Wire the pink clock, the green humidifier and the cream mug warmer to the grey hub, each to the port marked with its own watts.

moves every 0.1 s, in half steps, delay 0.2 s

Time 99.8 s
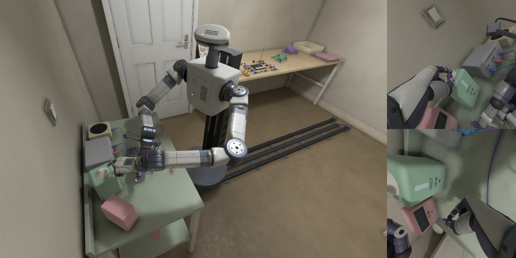C542 R446691374510509401472596506000t515538624i516555626m507545563r490542556l478542551e435674499 L432676367459591506591541489000t533422595i528390622m505460563r490463559l478463554e553644373

R474508523499522471500 L500518500
R473510521496522471500 L500516500
R468512521496522471500 L502516499
R465516520499522471500 L503516501i500501500
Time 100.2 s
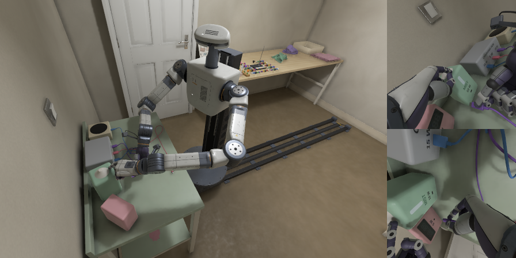C542 R440692379495507400495600507000t515538624i516555626m507545563r490542556l478542551e436678504 L432680367460591505591540489000t533422595i528390622m505460563r490463559l478463554e553646373

R464524517500520473500 L502516499500500500500
R460528510498516479500 L502516499i501504501
R465530502498510488500 L502518499
R475526495 L502518499i501506502
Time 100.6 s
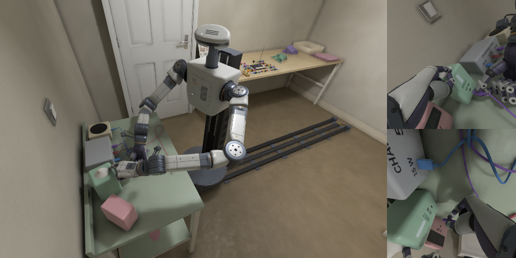C542 R432696383481508402516599505000t515538624i516555626m507545563r490542556l478542551e437681508 L432682367458591506590542489000t533422595i528385620m505460563r490463559l478463554e554648374

R488516495
L501514502i500511504
Li500512505
R497500499 Li500513505
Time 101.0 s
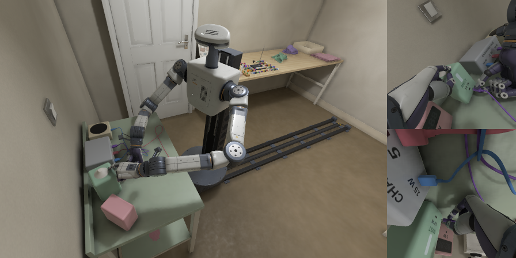C542 R428700383479508403520598503000t515538624i516555626m507545563r490542556l478542551e437681508 L432683367458590506590543489000t533422595i529383618m505460563r490463559l478463554e554649374

R496502497502500499500 Li500514505
R490504494503498494500 L502520499i500514505
R485506490504496491500 L502526499i500515505
R483506489504496491500 L502532499i500516506
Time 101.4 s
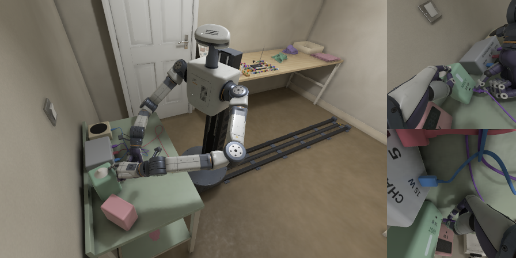C542 R428701383479509403521598504000t515538624i516555626m507545563r490542556l478542551e437681507 L432683367457590506590543489000t533422595i529384619m505460563r490463559l478463554e554649374

R485506490503498492500 L501534497i499517506
R488504495502500495500 L502534499i499519507
R494504497 L500532500i498521507
Li498522508
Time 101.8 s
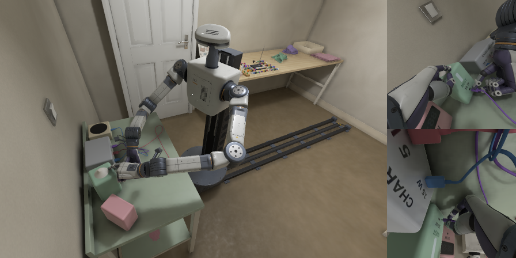C542 R425701381482512402526596507000t515538624i516555626m507545563r490542556l478542551e436678505 L432684367456589506589545490000t533422595i530382618m505460563r490463559l478463554e554651374

Li498523508
Li497524508
Li497525508
R496504497 Li497526508
R495506496 Li497527508
Li497528508
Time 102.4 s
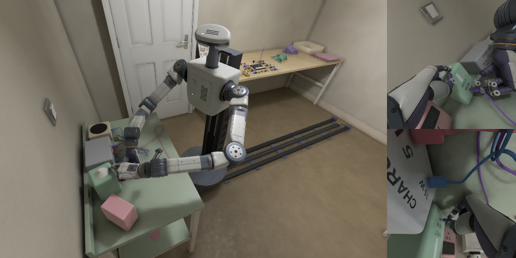C542 R425701381481512402527596507000t515538624i516555626m507545563r490542556l478542551e436678505 L432683367455589506588546490000t533422595i530383618m505460563r490463559l478463554e554651374

R496506497 Li498526508
Li497527508
Li497528507
Li497529508
Li497530507
Li497531507
R495502496 Li497531507
Li497532507
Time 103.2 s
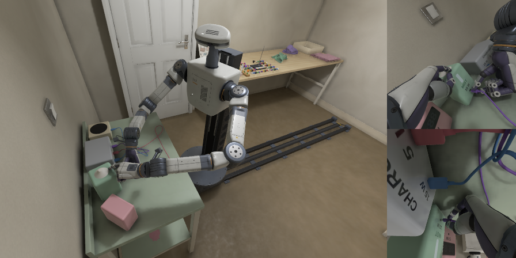C542 R424702381481512402527596507000t515538624i516555626m507545563r490542556l478542551e436678505 L431683367454589506588546490000t533422595i529386619m505460563r490463559l478463554e554651374

R495502494 Li497532507
R493504495 Li497533507
R493504495 Li497533507
Rt501509497i502490497 Li497534507
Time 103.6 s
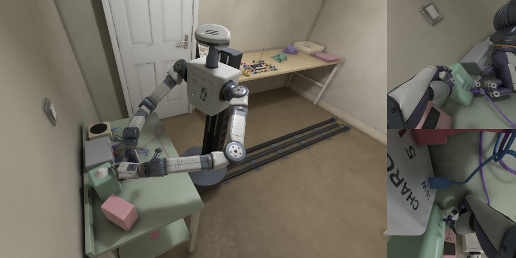C542 R424702381482512402527596507000t514538624i516555626m507545563r490542556l478542551e436678504 L431683367454589506588546490000t533422595i529387620m505460563r490463559l478463554e554651374

Rt501511496i502488495
Rt502513495i502486494
Rt502514495i502484494 Li497534506
Rt503521491i504478490
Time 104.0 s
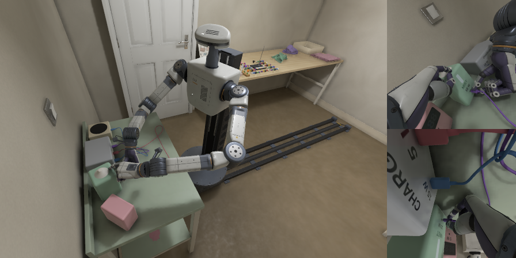C542 R424702381482512402527596507000t514538624i517555625m507545563r490542556l478542551e436678504 L431683367454589506588546490000t533422595i529387620m505460563r490463559l478463554e554651374

R495504496499500498500t505528487i506472485
R495504494495500496500i506471485
R491506491492500493500
R490506489491500491500t505528487
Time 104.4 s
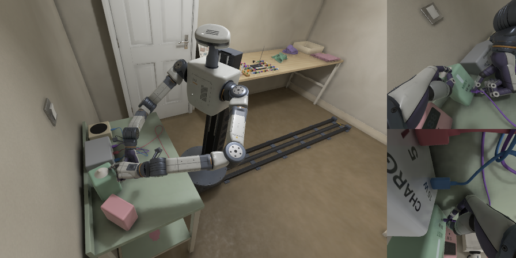C542 R423702380482511402528596505000t514539624i516554625m507545563r490542556l478542551e436678504 L431683367454589506588546490000t533422595i529388620m505460563r490463559l478463554e554651374

R486504487491500491500
R484504486490500494500
R484502486491500496500 Li497534506
R480498483494500497500
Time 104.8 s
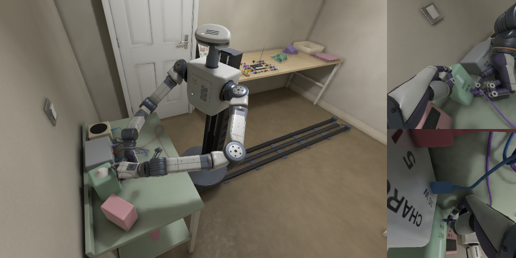C542 R423702380483506402534594500000t512540623i516555626m507545563r490542556l478542551e437680505 L431683367454589506588546490000t533422595i529388620m505460563r490463559l478463554e554651374

R479496482
R482496482t509525488
R487494484t508526488 Li497535506
R487494484498502501500
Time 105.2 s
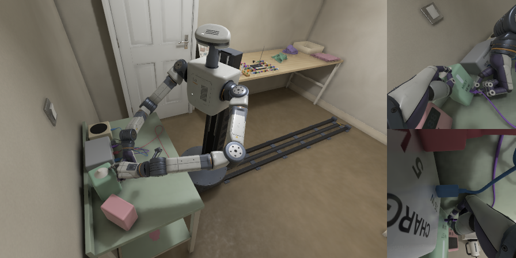C542 R421702379483504401535594498000t511541623i516556626m507545563r490542556l478542551e437679505 L431683367454589506588546490000t533422595i529388620m505460563r490463559l478463554e554651374

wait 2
R493498490 L504540495
R498500496 L502540495
R502500499
R505502502 L503540496
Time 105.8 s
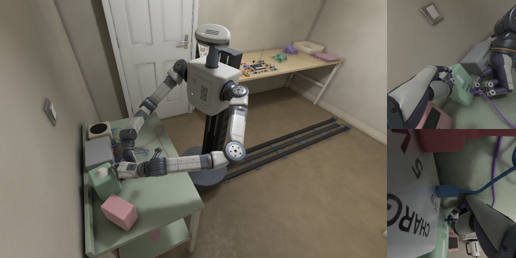C542 R421702379483504402535594498000t511541623i516556626m507545563r490542556l478542551e437680506 L431682367454589506588546490000t533422595i529388621m505460563r490463559l478463554e554651374

L503540496
hold
L504540498
hold
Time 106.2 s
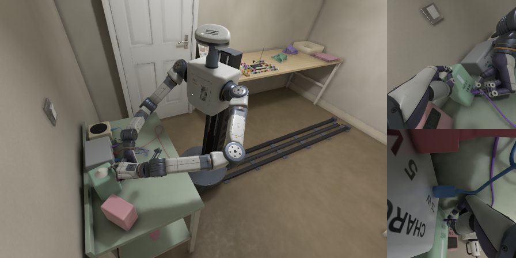C542 R422702380482503402535594497000t512540623i516555626m507545563r490542556l478542551e437680506 L431682367454588506588547490000t533422595i530389621m505460563r490463559l478463554e553651375

Rt504521491i504477490 L504536498i495533505
R503500501t501507497i501492497 L505510497
R503498501t500499500i500501500 L508476498i495532505e502460487
R501498506t501497500i500503500 L513442495496496493500i495530504e513446482
R499498512t501495500i499504499 L521414493498490501500i496524502
R505496518t502492500i499506499m500498503r500499502l500499504 L522396500497488508500i500497500
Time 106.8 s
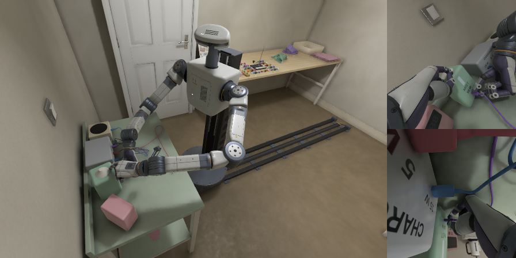C542 R422702380483503402535594497000t511539623i516558626m507545563r490542556l478542551e437681507 L431678367457590506589544489000t533422595i527408625m505460563r490463559l478463554e555645372

R507494526t502494501m500498505r500498506l500499503 L526394502498486510500i502482498
R505490531t502497501m499499508r500500505l501498506 L528398501500486513500i503480498
R507484535i500499500r500499503l500500503 L531400499501486515500i502486498e547460491
R512464532t501500500m500501504r500500502l500500503 L538402498499486516500i502488497
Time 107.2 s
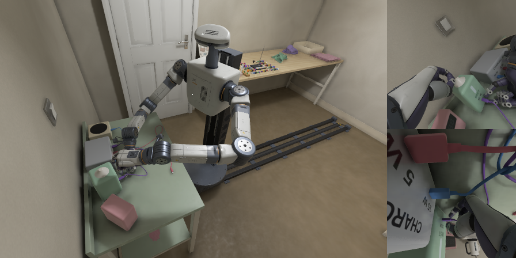C542 R423701384482503402535594497006t514532624i515564625m507543567r490541560l478540554e436682512 L436657366451587501587549497000t533422595i526406625m505460563r490463559l478463554e563635369

R516446530t501500500m500500502r500500502l500500502 L541402501498484514500i501492497
R525436530m500500502r500500502 L544406502500486513500
R536434531m500500502r500500502 L545406499500486513500
R542446532r500500502l501500501 L544416497501490511500
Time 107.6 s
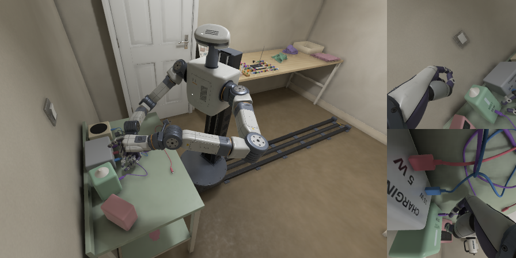C542 R426692391483503402535594497006t515532624i515563625m506543572r490541563l478540558e433681518 L444636366442581494581559506000t533422595i529391622m505460563r490463559l478463554e573629368

R542460532r500500502 L540428499500492509500
R527480522r500499501l501499501 L525458500
hold
hold
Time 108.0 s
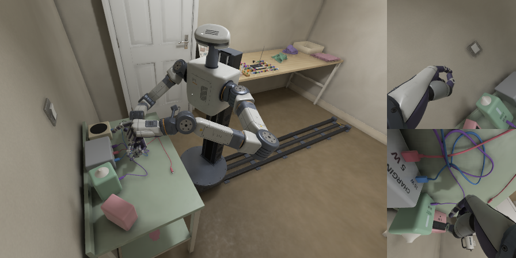C542 R434681398482503402535594497006t515532624i515562625m506543574r490541566l479540559e432681521 L453619366436576490575565512000t533422595i529391621m505460563r490463559l478463554e580625369

hold
L500500500
hold
R501498502
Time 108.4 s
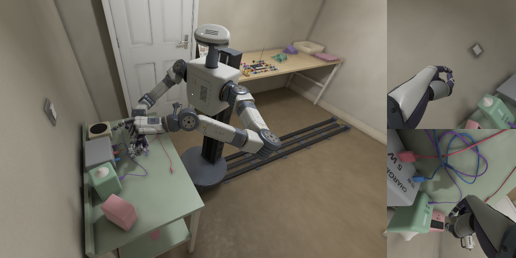C542 R435681398483503402535594497006t515532624i515562625m506543574r490540566l479539560e432681521 L453618366436577490576564512000t533422595i529391621m505460563r490463559l478463554e580625369

R503496501 L500500500
R503496501
hold
hold
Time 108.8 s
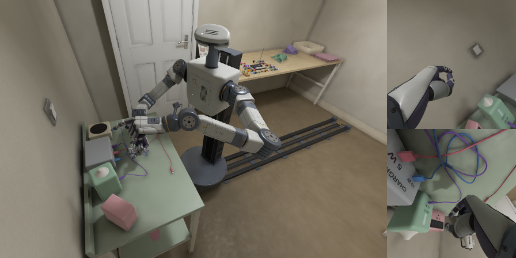C542 R435681398483503402535594497006t515532624i515562625m506543574r490540566l479539560e432680521 L453618366436577490576564512000t533422595i529391621m505460563r490463559l478463554e580625369

hold
B500500504
B500500516
B500500533
L504500498 B500500549
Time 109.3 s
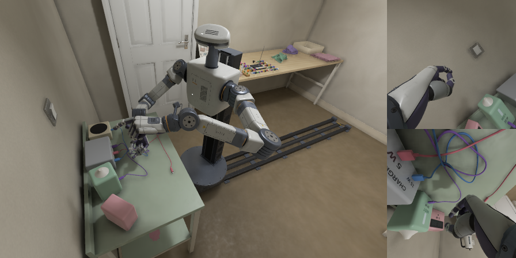C542 R436681397484503401535594497006t515532624i515562625m506543574r490540566l479539560e432680519 L454618365437577489575564513000t533422595i529391621m505460563r490463559l478463554e582625369

B500500559
B500500562
B500500557
B500500546
